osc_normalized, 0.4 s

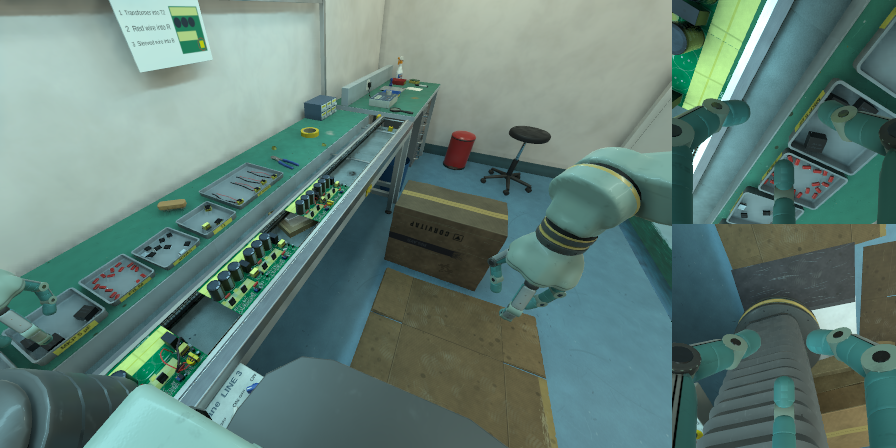R 416 -166 278, 1 -1 -100, -73 -68 0, 42, tips 0 -29 146, 25 14 147, -25 15 147. L 61 631 221, 1 1 -100, -84 55 0, 60, tips 0 38 146, 33 -19 147, -33 -19 147. Base. Head 22 42. Camera 57 33 675, 71 28 -65, 38 -93 1

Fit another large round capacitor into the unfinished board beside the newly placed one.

[0.000, 0.000, 0.000, 0.000, 0.000, 0.000, 0.41, 0.000, 0.000, 0.000, 0.000, 0.000, 0.000, 0.000, 0.000, 0.000, -0.479, 0.331, -0.026, 0.009, -0.004, 0.509, 0.16, 0.000, 0.000, 0.000, 0.000, 0.000, 0.000, 0.000, 0.000, 0.000, 0.000, 0.000, 0.000, 0.000, 0.000]
